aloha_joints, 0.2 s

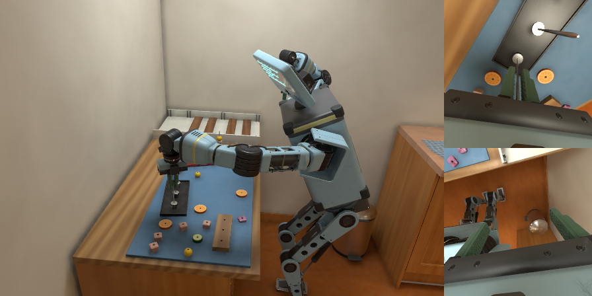R joints 88 119 -9 134 -36 115 -143, 157 -396 1195, 0 0 -100, 1 -100 0, 110. L joints 128 38 -101 63 -80 91 -38, 630 329 1010, 1 -1 -100, -88 -47 0, 12. Torso joints 417. Base. Camera 338 1461 1761, 8 -89 -45, -99 -10 2
[2.231, 0.655, -1.758, 1.095, -1.389, 1.591, -0.657, 0.11, 1.533, 2.078, -0.150, 2.336, -0.636, 2.015, -2.489, 1.00, 0.417, 0.000, 0.000, 0.000]

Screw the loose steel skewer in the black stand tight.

[2.235, 0.670, -1.757, 1.115, -1.388, 1.575, -0.398, 0.39, 1.532, 2.079, -0.149, 2.336, -0.635, 2.014, -2.489, 1.00, 0.417, 0.000, 0.000, 0.000]
